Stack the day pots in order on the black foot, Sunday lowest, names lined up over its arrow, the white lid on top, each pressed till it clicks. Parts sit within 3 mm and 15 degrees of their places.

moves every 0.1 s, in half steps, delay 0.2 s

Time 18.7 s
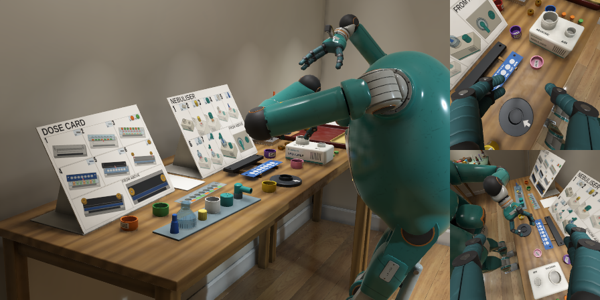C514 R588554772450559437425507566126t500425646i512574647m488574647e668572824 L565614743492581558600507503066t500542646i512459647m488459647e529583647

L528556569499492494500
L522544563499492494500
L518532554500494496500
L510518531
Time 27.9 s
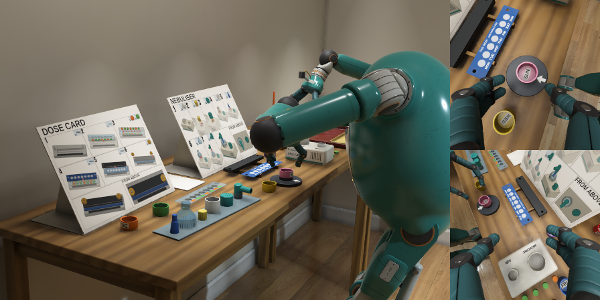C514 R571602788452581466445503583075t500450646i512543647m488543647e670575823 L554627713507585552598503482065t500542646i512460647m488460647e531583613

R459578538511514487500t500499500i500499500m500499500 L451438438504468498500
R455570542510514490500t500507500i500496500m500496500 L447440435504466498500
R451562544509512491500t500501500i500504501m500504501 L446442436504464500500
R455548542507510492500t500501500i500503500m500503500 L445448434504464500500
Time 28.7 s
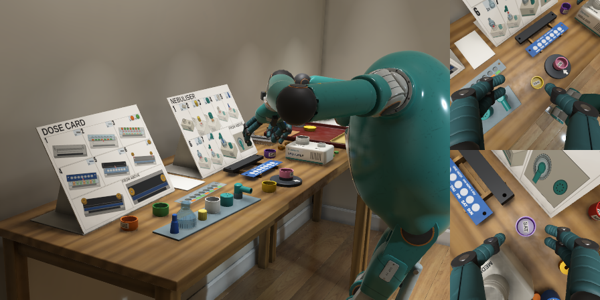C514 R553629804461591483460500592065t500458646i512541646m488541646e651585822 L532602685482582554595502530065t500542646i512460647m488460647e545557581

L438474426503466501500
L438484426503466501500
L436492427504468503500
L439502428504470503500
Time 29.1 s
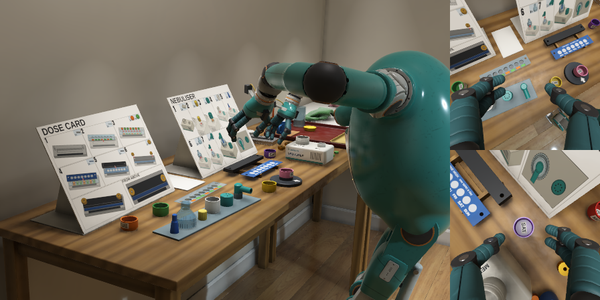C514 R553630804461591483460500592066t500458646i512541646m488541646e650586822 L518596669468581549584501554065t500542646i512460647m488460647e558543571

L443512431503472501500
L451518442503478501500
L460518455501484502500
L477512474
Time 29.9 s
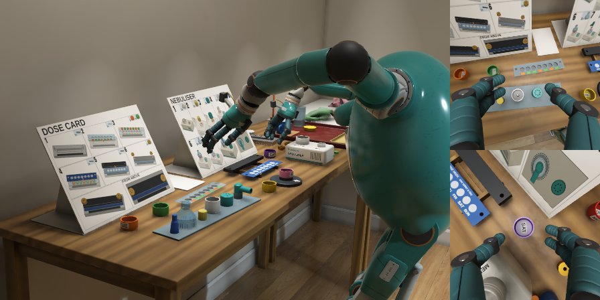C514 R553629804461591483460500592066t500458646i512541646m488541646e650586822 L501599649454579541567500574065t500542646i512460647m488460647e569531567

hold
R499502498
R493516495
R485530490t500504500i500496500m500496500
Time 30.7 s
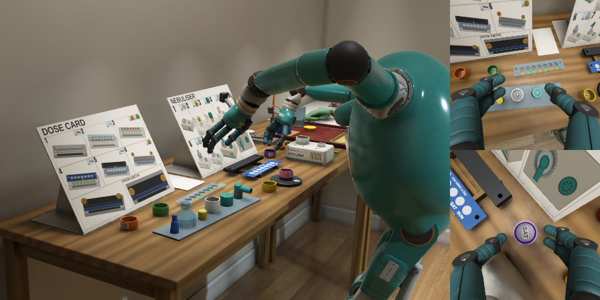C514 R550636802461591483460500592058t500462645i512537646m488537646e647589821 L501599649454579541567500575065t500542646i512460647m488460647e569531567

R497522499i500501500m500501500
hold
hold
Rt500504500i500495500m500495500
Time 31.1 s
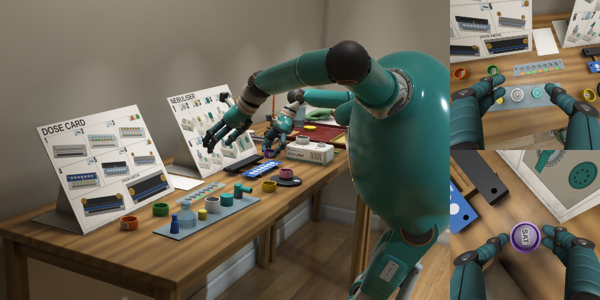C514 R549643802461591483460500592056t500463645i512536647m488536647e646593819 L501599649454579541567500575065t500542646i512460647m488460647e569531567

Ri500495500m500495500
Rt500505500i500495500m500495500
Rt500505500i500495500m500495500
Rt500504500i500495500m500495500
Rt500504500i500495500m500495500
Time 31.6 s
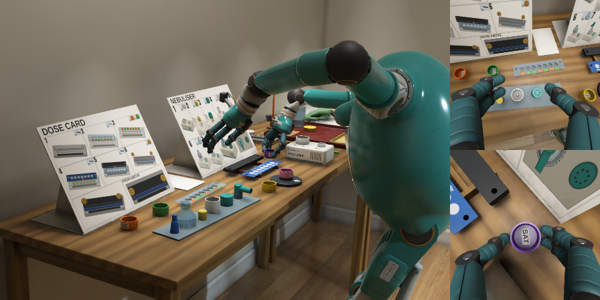C514 R549642802461591483460500592049t500467645i512533647m488533647e646593819 L501599649454579541567500575065t500542646i512460647m488460647e569531567

Rt500504500i500495500m500495500
Rt500501500i500499500m500499500
Rt500512497i500491498m500491498
Rt500523493i500483495m500483495
Rt500530488i500477492m500477492
hold
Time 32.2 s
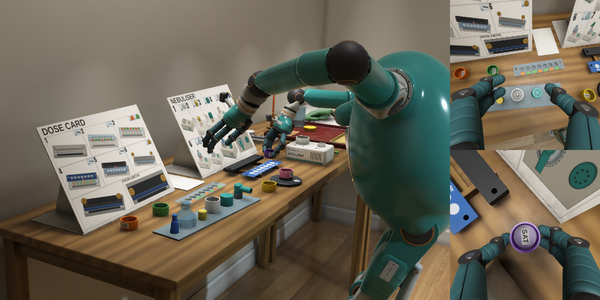C514 R549642802461591483460500592042t500470645i512528647m488528647e646593819 L501599649454579541567500575065t500542646i512460647m488460647e569531567

Rt500529488i500476492m500476492
hold
hold
R500474500
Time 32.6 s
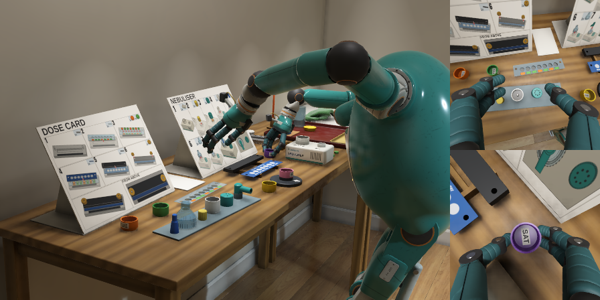C514 R549642802461591483460500592038t500472645i512528646m488528646e646593819 L501599649454579541567500575065t500542646i512460647m488460647e569531567

R499448498
R501430493502498499500
R503428480502494499500
R508434455500488500500
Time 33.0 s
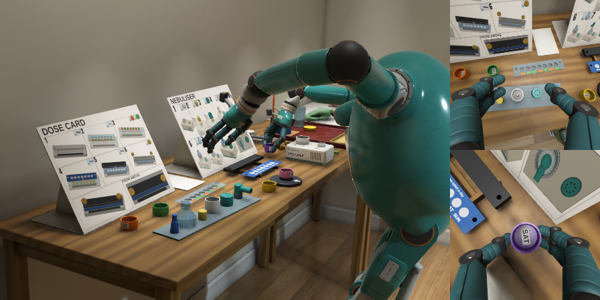C514 R549635802461591484460499592038t500472645i512528646m488528646e646591820 L501599649454579541567500575065t500542646i512460647m488460647e569531567

R511444431500482500500
R516458415502478499500
R516470403502474499500
R518482398501472497500
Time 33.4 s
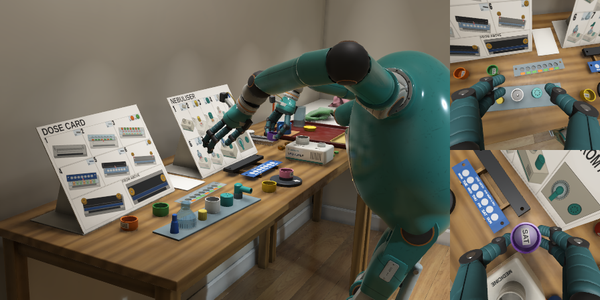C514 R551622790463591481451498587038t500472645i512528646m488528646e644586822 L501599649454579541567500575065t500542646i512460647m488460647e569531567

R517490396501472497500
R517500396500472500500
R517508396500472500500
R517516400500474500500
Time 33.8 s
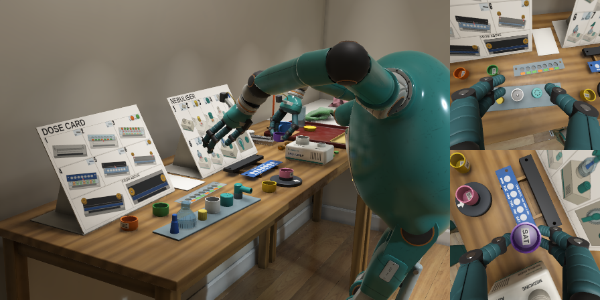C514 R556618768468592475434497575038t500472645i512528646m488528646e636587820 L501599649454579541567500575065t500542646i512460647m488460647e569531567

R516522403502476499500
R515526406502478499500
R516526410500480500500
R514526424500484500500
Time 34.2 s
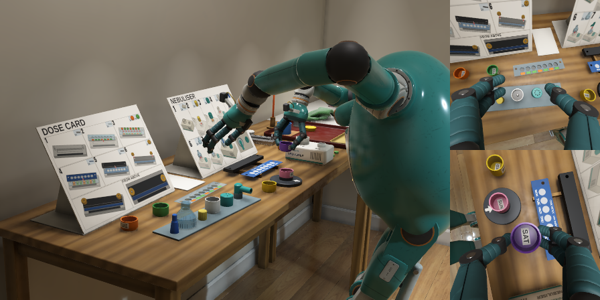C514 R560622747474592471421497561038t500472645i512528646m488528646e626593815 L501599649454579541567500575065t500542646i512460647m488460647e569531567

R513524439500488500500
R506514465500492500500
hold
hold
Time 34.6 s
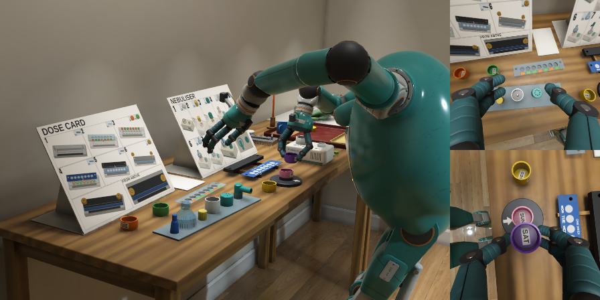C514 R563628731477592469415497552038t500472645i512528646m488528646e617599807 L501599649454579541567500575065t500542646i512460647m488460647e569531567

R501500502
R499500498
R488504482
R479508466
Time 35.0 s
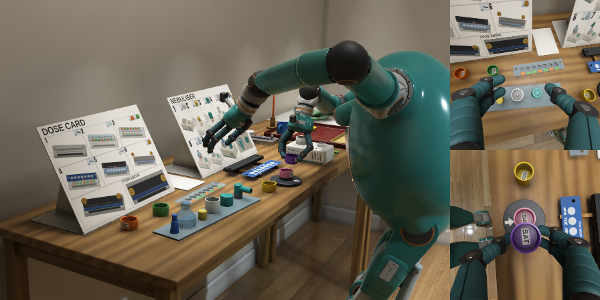C514 R563628731477592469414496551038t500472645i512528646m488528646e617600807 L501599649454579541567500575065t500542646i512460647m488460647e569531567

R479512466
R482516475
R491516487
R498514496
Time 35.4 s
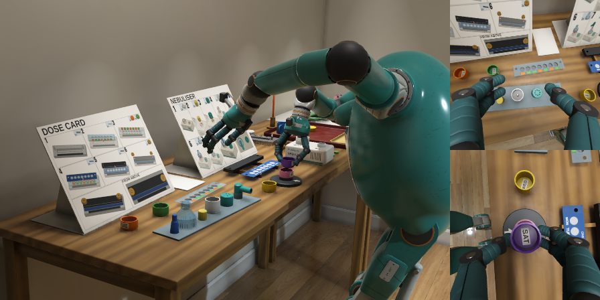C514 R559630725477592469414497551038t500472645i512528646m488528646e612601802 L501599649454579541567500575065t500542646i512460647m488460647e569531567

R502516499
R500518500
R500518500
R501522502
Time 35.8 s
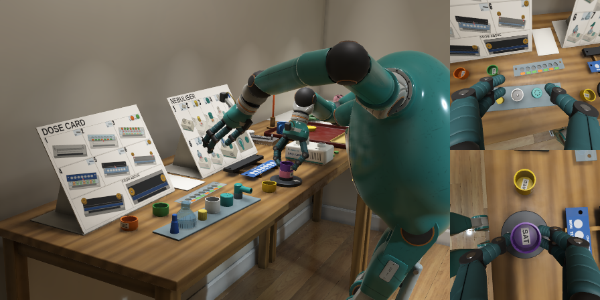C514 R558633724477592468414497552038t500473645i512528646m488528646e611603800 L501599649454579541567500575065t500542646i512460647m488460647e569531567

R501528502
R501532502
R502532504
R502528504
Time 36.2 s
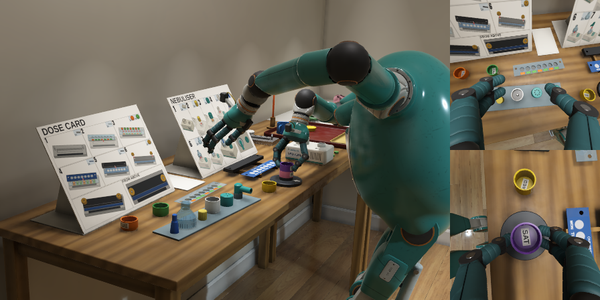C514 R558634723476592468414496552038t500473644i512528646m488528646e613604800 L501599649454579541567500574065t500542646i512460647m488460647e569531567

R502512504
R501498502
R501494502
R501490502
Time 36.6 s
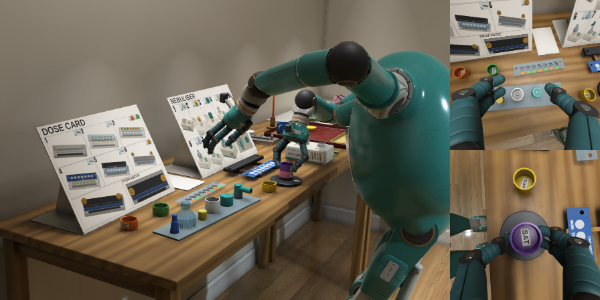C514 R558634723476592468414496552038t500472644i512527646m488527646e613604800 L501599649454579541567500575065t500542646i512460647m488460647e569532567

hold
R500492500
hold
hold
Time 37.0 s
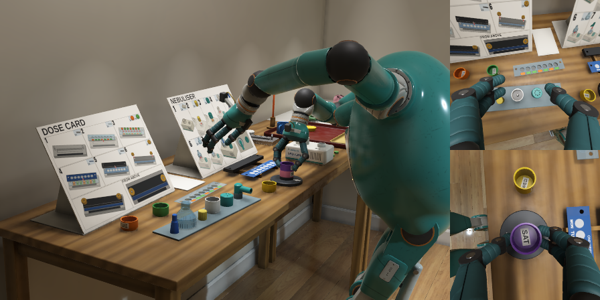C514 R558634724477592469414497552038t500472644i512527646m488527646e612604800 L501599649454579541567500575065t500542646i512460647m488460647e569531567

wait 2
R500502500
R500506500t500522492i500482495m500482495
R503504501t500508498i500494499m500494499
Rt500499500i500501500m500501500
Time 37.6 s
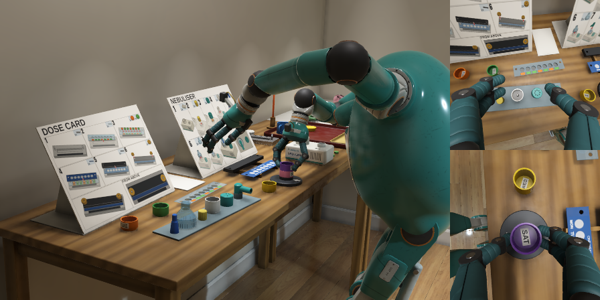C514 R558634723477592468414497552038t500472644i512527646m488527646e612604800 L501599649454579541567500575065t500542646i512460647m488460647e569531567

R501502502t500498500i500502500m500502500
Rt500497500i500503500m500503500
Rt500497500i500504500m500504500
Rt500488500i500511500m500511500
Rt500490501
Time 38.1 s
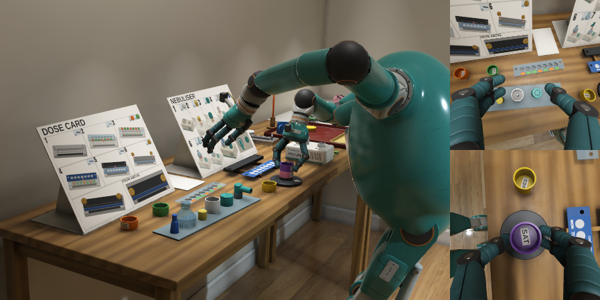C514 R558634724477592468414496552044t500469645i512530647m488530646e612604800 L501599649454579541567500575065t500542646i512460647m488460647e569531567

hold
hold
Rt500499500
Rt500499500
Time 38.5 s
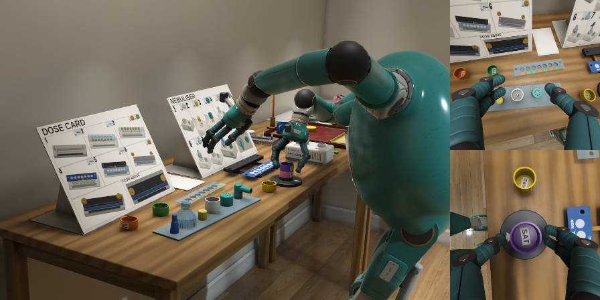C514 R558634724477592468414497552064t500459646i512540647m488540646e612604800 L501599649454579541567500575065t500542646i512460647m488460647e569531567

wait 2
R501496502
R508480511e499484514
R516460526
R521446539500502500500
R524440549499504498500
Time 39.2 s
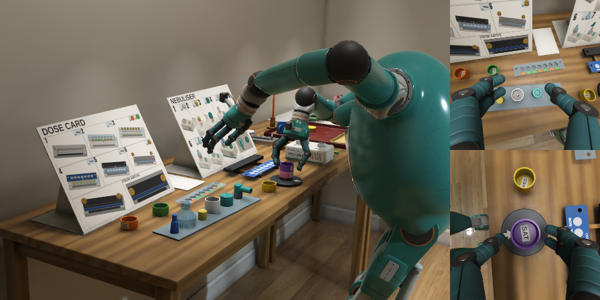C514 R559631725477592469414496552065t500458646i512541646m488540646e612603802 L501599649454579541567500575065t500542646i512460647m488460647e569531567

R525446564497506499500
R525454582496510502500
R527460592496512502500
R526460595496514502500
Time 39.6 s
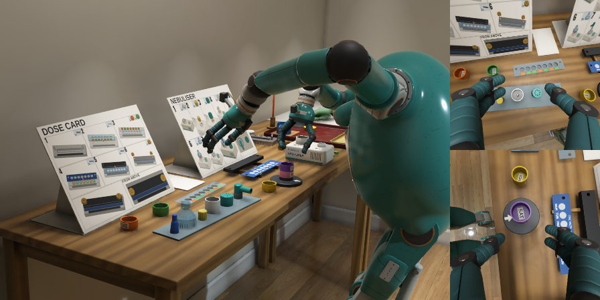C514 R564619738476592468416497555065t500458646i512541646m488540646e618595810 L501599649454579541567500575065t500542646i512460647m488460647e569531567

R525464598496514502500
R526470600496514502500
R527480601495514503500e609460521
R526488604495514503500e607468509
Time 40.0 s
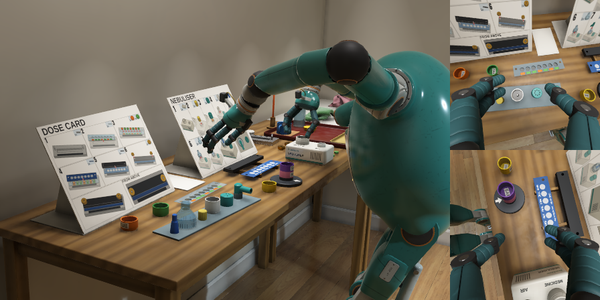C514 R570611759471590468423497563065t500458646i512541646m488540646e638585821 L501599649454579541567500574065t500542646i512460647m488460647e569531567

R529500605496514502500e599474499
R527508606497514504500e591484492
R527522601496514502500e577500486
R526528600496516502500e568510482
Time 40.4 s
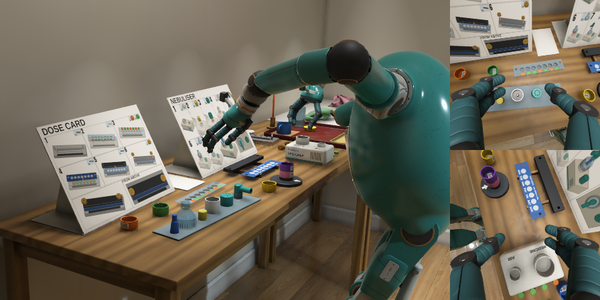C514 R575609781465588468430498571065t500458646i512541646m488540646e661577824 L501599649454579541567500574065t500542646i512460647m488460647e569531567

R527534597497516504500e557518479
R526542595499514503500
R525542593499512503500
R524538592498512501500
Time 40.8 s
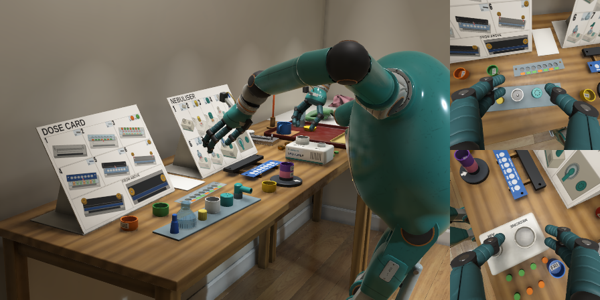C514 R581615803460586470438499579065t500458646i512541646m488540646e676579820 L501599649454579541567500574065t500542646i512460647m488460647e569531567

R525538589498512501500
R523536585499510503500
R522534575499508503500
R516526560498508501500
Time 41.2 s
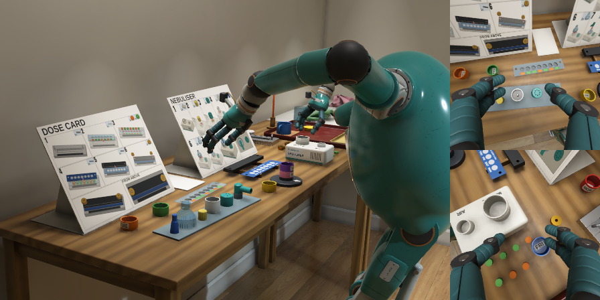C514 R586624823455585472445499584065t500458646i512541646m488540646e682583817 L501599649454579541567500574065t500542646i512460647m488460647e569531567

R508514532
R503504510
hold
hold
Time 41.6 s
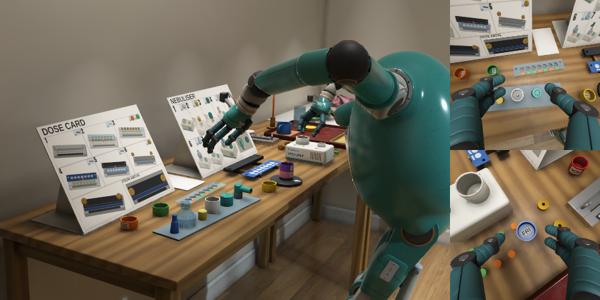C514 R588628833453584472449500586065t500458646i512541646m488540646e682586816 L501599649454579541567500575065t500542646i512460647m488460647e569531567

R491518496
R483536493t500504500i500496500m500497500
R482546492t500507499i500494500m500494500
R487546493t500503500i500497500m500497500
R491544496t500509499i500493500m500493500
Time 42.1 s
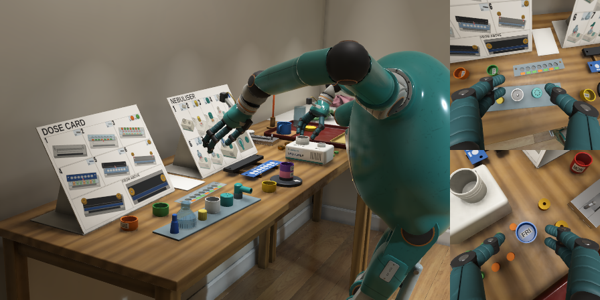C514 R587632832453584473449500586065t500458646i512540647m488540646e681588816 L501599649454579541567500575065t500542646i512460647m488460647e569531567

R495538498t500499500i500501500m500500501
R496522497i500501500m500501500
R500506500
hold
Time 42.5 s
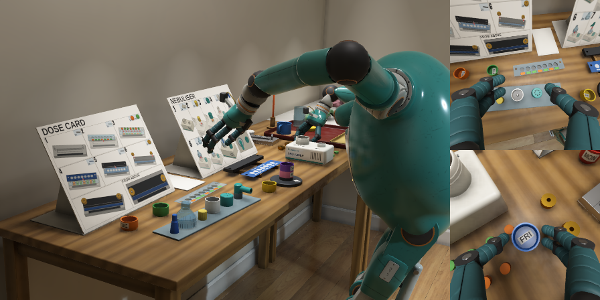C514 R584641831453584472449500586052t500466645i512534647m488534646e679592815 L501599649454579541567500575065t500542646i512460647m488460647e569531567

Rt500504500i500496500m500496500
R500500500i500495500m500495500
Rt500505500
Rt500504500i500495500m500495500
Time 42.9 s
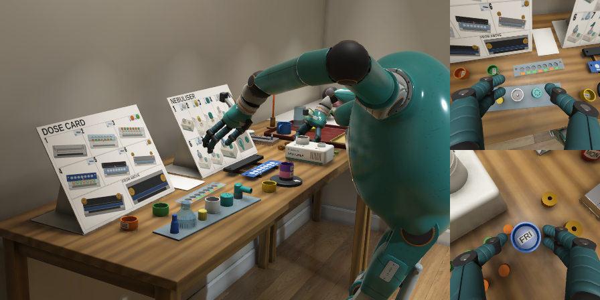C514 R584642831453584473449500586057t500463645i512536647m488536646e679593814 L501599649454579541567500575065t500542646i512460647m488460647e569531567

Rt500504500i500495500m500495500
Rt500504500i500495500m500495500
Rt500504500i500495500m500495500
Rt500499500i500499500m500499500
